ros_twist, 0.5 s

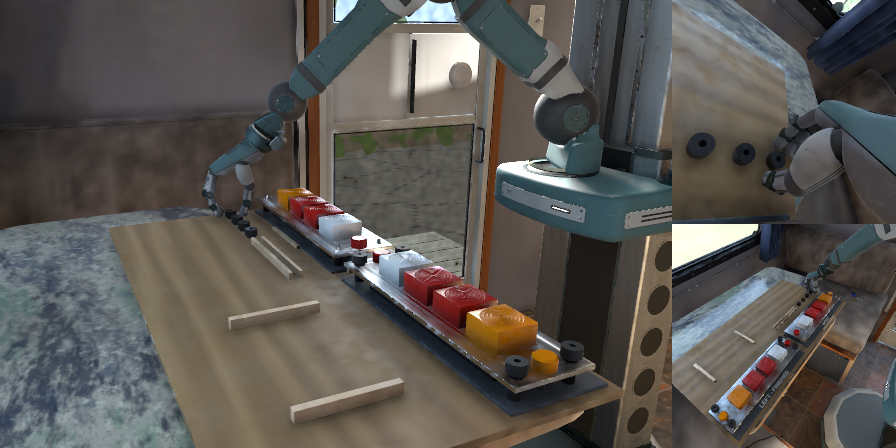R 629 -277 347, 0 0 -100, 89 -46 0, 32, tips 15 23 125, 24 70 126, 6 71 125. Base. Camera 941 862 681, -41 -86 -30, -90 43 0

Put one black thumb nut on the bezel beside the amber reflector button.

twist: {linear: {x: 0.001, y: 0.000, z: 0.000}, angular: {x: 0.00, y: 0.00, z: 0.00}}
gripper: {position: 0.011}
thumb: {thumb_x: 0.000, thumb_y: 0.016, thumb_z: 0.000}
index: {index_x: 0.000, index_y: -0.018, index_z: 0.000}
middle: {middle_x: 0.000, middle_y: -0.015, middle_z: 0.000}
cmd_vel: {linear: {x: 0.000, y: 0.000}, angular: {z: 0.000}}
